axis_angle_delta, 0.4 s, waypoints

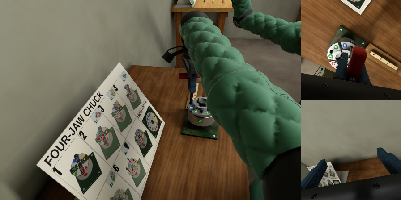R 552 -456 1308, 94 16 -30, 4 -93 -37, 110. L 610 -59 994, -1 1 -100, 7 -100 -1, 15. Camera 712 543 1416, 6 -79 -61, -100 -2 -8

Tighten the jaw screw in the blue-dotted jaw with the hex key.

right position: 0.0 0.0 0.0; rotation: -0.67 -0.74 -0.05 0.1
left position: 0.0 0.2 0.0; rotation: 0.00 0.00 -1.00 48.0; gripper: 0.0
